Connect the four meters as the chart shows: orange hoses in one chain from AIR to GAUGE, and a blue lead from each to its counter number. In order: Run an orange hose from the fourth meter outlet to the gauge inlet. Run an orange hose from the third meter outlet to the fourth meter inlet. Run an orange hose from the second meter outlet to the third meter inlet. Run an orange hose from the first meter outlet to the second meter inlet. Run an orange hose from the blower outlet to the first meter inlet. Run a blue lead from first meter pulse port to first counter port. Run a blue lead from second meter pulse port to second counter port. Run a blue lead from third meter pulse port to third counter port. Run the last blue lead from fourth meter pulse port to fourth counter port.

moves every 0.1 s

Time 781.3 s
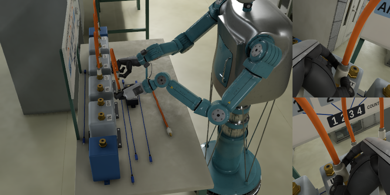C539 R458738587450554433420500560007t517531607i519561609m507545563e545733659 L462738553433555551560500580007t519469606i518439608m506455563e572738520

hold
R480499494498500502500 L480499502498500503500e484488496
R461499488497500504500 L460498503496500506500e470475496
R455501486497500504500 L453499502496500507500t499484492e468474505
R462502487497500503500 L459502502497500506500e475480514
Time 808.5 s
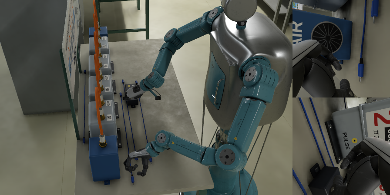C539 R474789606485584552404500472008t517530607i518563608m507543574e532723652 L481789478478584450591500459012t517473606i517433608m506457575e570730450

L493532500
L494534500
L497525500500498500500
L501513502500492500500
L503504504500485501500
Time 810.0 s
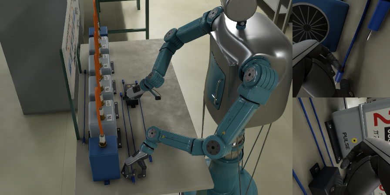C539 R474789606485584552404500472008t517530607i518563608m507543574e532723652 L481802481507584446599501514013t517473606i517433607m506457575e563741474

Lt501495500i501505500
hold
Li501505500
Lt500498500i500505500
hold
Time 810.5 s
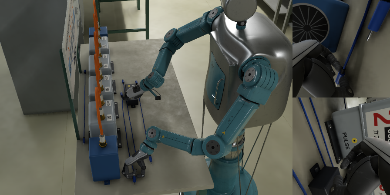C539 R474789606485584552404500472008t517530607i518563608m507543574e532723652 L481802481507584446599501514005t518468606i518439607m506457575e563741474

Lt500498500i501504500
Lt500498501i500504501
Lt500497501i500504501
Lt500499499i500502499
L502503499t502492495i502508495m500500497
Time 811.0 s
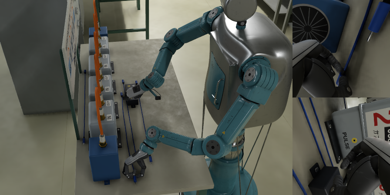C539 R474789606485584552404500472008t517530607i518563608m507543574e532723652 L481801481506584446599501514001t517466607i518442608m506457575e563741474

Lt502486491i503513491
Lt502484491i503515491m500500497
Lt502483491i503516491m500500497
Lm500500497
Lt502483490i503517490m500500497
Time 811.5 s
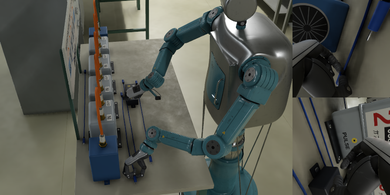C539 R474789606485584552404500472008t517530607i518563608m507543574e532723652 L481802481507584446599501514001t518465606i519442607m507457570e563741474

Lm500500497
L502502497
R499500499 L504501481m500500497
R499500497500501500500t500497500i500503500 L507499463
R499500492 L507498453m500500497e511491469
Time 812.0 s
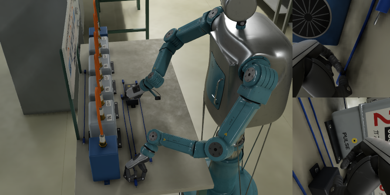C539 R474789605485584552404500472009t517530607i518564608m507543574e532724651 L483801474507584446599501514001t518466606i519443608m507456566e565740470

R500500489500502500500 L506497454e510490470
R499500486500502500500 L506497458t502486492i502513492m500499498e510491474
R499500482500503500500 L506498460t501490495i501509494m500499498e510492478
R499500477500503500500 L505499461t501492496i501507496e509491480
R499500474500504500500 L505499463m500499499e508491482
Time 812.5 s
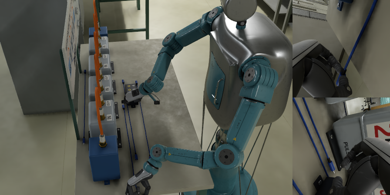C539 R474789597487584552403500477012t517527607i518566608m507543574e530726643 L486800451507584446599501514001t518466606i518443608m507455562e571735456

R498500473500504500500 L505499465e507491484
R498500471500505500500 L505499465e506491485
R498500470500505500500 L505500465e506492486
R498500472500504500500 L505501467e505493488
R499499483 L503500479e503495493
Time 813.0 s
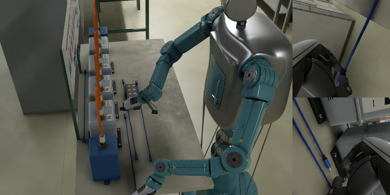C539 R473789582492584553401500485012t517527607i518566608m507543574e527729627 L489800433507584446599501514002t518466606i519443608m507455562e575731448

Le500498497
hold
hold
hold
R489512497500499500500t500503500i500497500
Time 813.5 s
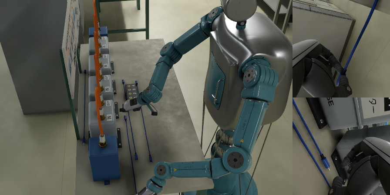C539 R473789581492584553401500485012t517527607i518566608m507543574e527729625 L489800431507584446599501514002t518466606i519443608m507455562e575730448

R480523495500497500500t500505499i500496499m500500499
R483525496500497500500t500502500i500498500m499500500 L500501500
R491521498t501504498i501496498m500500499
R497518499t501509496i502491496m500500497
R499516499t500499500i500499500m500500501
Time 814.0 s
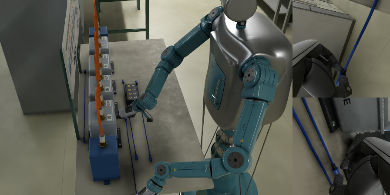C539 R467800579491584553402500483003t518534605i519560606m506543573e527731618 L489800431507584446599501514002t518466606i519443608m507455562e575730448

R500510499i499503502
Ri499506503
Rt500496502i499504502
Rt500500501i500499501
Rt500503501i500496501
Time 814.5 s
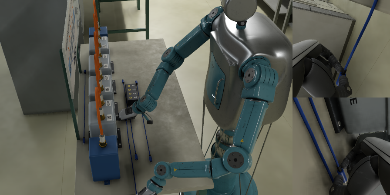C539 R466802579490584553402500482007t517531606i518562607m506543575e528731616 L489800431507584446599501514002t518466606i519443608m507455562e575730448

Rt500504501
Rt501504500i501496500
Rt501503500i501495500
Rt501500500i500498501
Rt501505497i501494497m500500498
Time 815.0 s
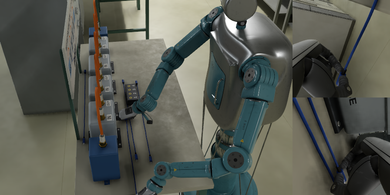C539 R466802579490584553402500482002t517534607i519558608m506543575e528731617 L489800431507584446599501514002t518466606i519443608m507455562e575730448

Rt502513493i502488493m500500497
Rt503518489i504483489m500500497
R501502501m500500497
Rm500500497
Rm500500497
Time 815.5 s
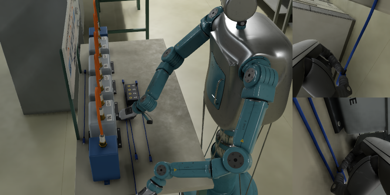C539 R466802579490584553402500482001t517535606i518558607m506543570e528731617 L489800431507584446599501514002t518466606i519443608m507455562e575730448

Rm500500497
R502500501500500500500 L500498500500500498500
R506491498499500500500m500500497 L499489503500500492500
R510480495498500500500e497496513 L497479506501502486500
R512475494497501501500t501515491i503486492m500500497e496495514 L498475507503504483500i501509495
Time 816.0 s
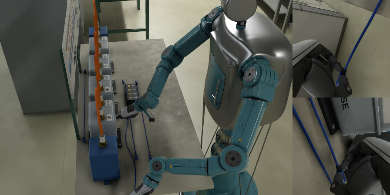C539 R469796577490586551402499482001t519534607i518557607m506543566e528731620 L489794433517583447598487512002t518466606i519443608m507455562e572728447

R511476494495502501500m500500497 L499477506504505482500
R510479493494502500500t501517490i503485491m500501498 L500480506504506483500t501490494i502510493m500500501
R508481494493502500500t502519488i504483489 L501482506504507484500t502488493i503512492
R507485494491503501500t501517489i503485490m500501499 L502486505505508484500t501488494i502511493
R506487495490504501500t500513492i502488493 L502488504507509485500t501490495i502509494
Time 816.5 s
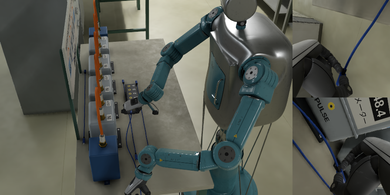C539 R474787574491592539401495487001t519534607i519557608m506545563e527730626 L490785436535579450591458497002t518466606i518443608m507455563e564721445

R505488494489503501500t500509495i501492496m500501498 L503489503508510486500t500492496i502507495m500500499
R505488494488503501500m500501499 L504489503508510487500
R506488494488504501500i499492495 L504489503508510488500
R506488494487504502500m500500501 L504489503509511488500
R506487493486504502500 L504488503510511489500
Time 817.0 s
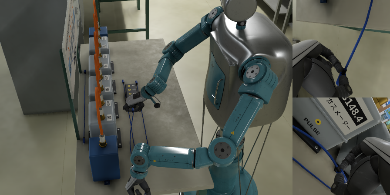C539 R477780570490598518401491495002t517535606i519557608m506545562e530731631 L493779438544578454576441473002t518466606i519443607m507455562e559717445

R506487493486504501500 L505487504511511490500
R506485493485504501500e505501511 L505486504512511492500
R508485492484505502500e506501512 L506485504512511493500
R508484492483505502500 L507484504513511496500
R508484491483505502500 L507483504513511499500
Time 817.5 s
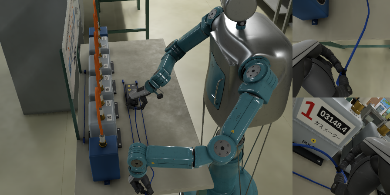C539 R481772564488599490401489506002t517535606i519557608m506545563e533732637 L495771440543582463561443445002t518466606i519443607m507455562e557713444

R508484491483505502500 L508484504513512502500i501508495m500500501
R508485491483505502500 L508484504512512505500i501508496
R508486492483505502500 L508484503511511507500i501508495
R507486493484505502500 L508485503510511509500t501490495i501510494
R507487493485504502500 L508487504509511511500
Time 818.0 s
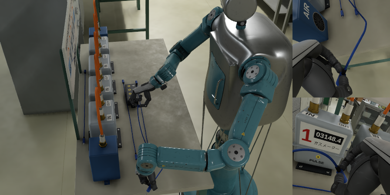C539 R485764559483591462402489519002t517535606i519557608m506545563e540736641 L499763443525593473552463423002t518466606i518443607m507455563e566711437

R507488493486504502500t502508496 L508487504508511512500t500492496i501508495
R506489493486504501500e509504504 L508488503507511513500
R506489493487504501500 L508489502506510513500
R506490493488503501500 L507489502505510514500i502508496
R506490493488503502500 L507489503505510514500
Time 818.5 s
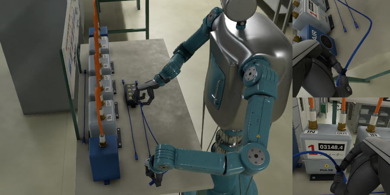C539 R488758555478579443404493527002t518534606i519557608m506545563e545738643 L502757445496598481542484411002t518466606i519443608m507455563e579709431

R505491494489503502500 L507490503504510515500e526489489
R505491494489503502500 L507491502503510515500
R505491494489503501500 L507491502502510515500t501492496i501509494
R505492494489503501500 L507492503502511515500t501493497i500508495
R505491494490503501500 L506492503501511515500
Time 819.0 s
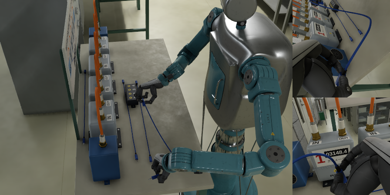C539 R490752551472566430406497534002t518534606i519557608m506545563e551742643 L504752447467594488527497404002t518466606i518443608m507455563e593703426

R505492495490503501500e509504498 L506492502500510515500
R505492495490503501500e509504498 L506492502499510515500
R505493495491503501500e509505497 L506493502499509514500
R503495496494502501500 L504496501500506509500
hold
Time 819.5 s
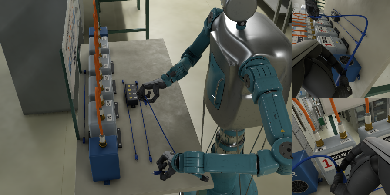C539 R492748548468555423408501538002t518534606i519557608m506545563e555744641 L506748448446584493513501401002t518466606i518443608m507455563e602698424

hold
hold
hold
hold
B500496500
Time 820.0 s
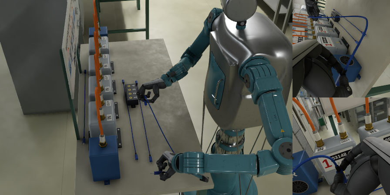C539 R492748548468555423408500538002t518534606i519557608m506545563e556744641 L506749448446584494513501401002t518466606i518443608m507455563e602698424

B500487500
B500475500
B500465500
B500456500
B499448500
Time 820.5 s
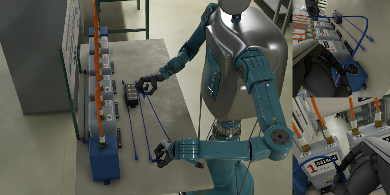C539 R490749565468555423408500538002t518534606i519557608m506545563e554744656 L503749465446584494513501401002t518466606i518443608m507455563e600698439

B499442500
B500438500
B500435500
B499433500
B499434500
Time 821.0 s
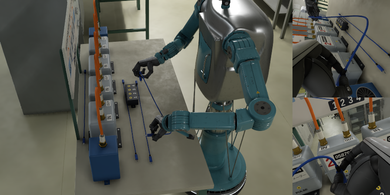C539 R485749601468555423408500538002t518534606i519557608m506545563e549744690 L499749500446584494513501401002t518466606i518443608m507455563e596698473

Rt502508496 B500436500
B500440500
B499445500
B499452500
B500461500
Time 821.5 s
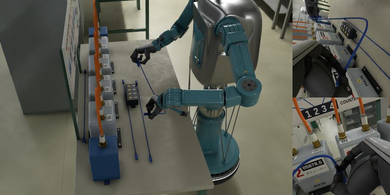C539 R482748631468555422408500538002t519534607i519557607m506545563e545744721 L495748530446584493513500401002t518466606i518443608m507455563e592698504

B500470500
B500480500
B500491500
hold
hold
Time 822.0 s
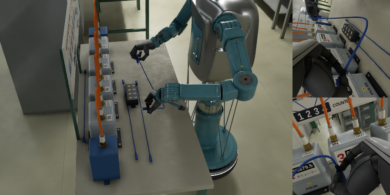C539 R481749637468555423408500538002t519534607i519557607m506545563e544744731 L494749537446584493513501401002t518466606i518443608m507455563e590698514

hold
hold
hold
L500500500
hold
hold
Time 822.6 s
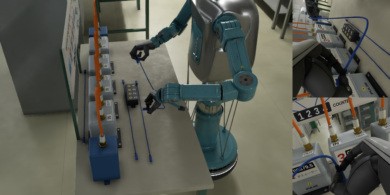C539 R481749637468555423408500538002t519534607i519557607m506545563e544744730 L494749537446584494513501401002t518466606i518443608m507455563e590698514

R500520493 L485513502e487527509
R500539485 L470527504e471545517
R501549480t501509496i501491495 L462533507t501491496
R501548481t501511495i502490494 L462532507499500500500t500489495i502510494
R502548482t501513494i502488493e512509480 L463532508t501488493i503512492
